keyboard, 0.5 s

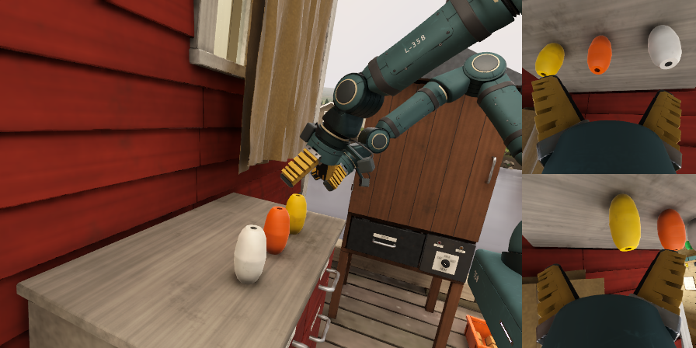R 194 188 879, -71 70 -9, 12 0 -99, 87. L 109 135 632, -31 90 29, -68 0 -73, 87. Camera 335, 3 21 98, 99 -13 0

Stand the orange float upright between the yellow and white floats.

L> d1 r2 s2
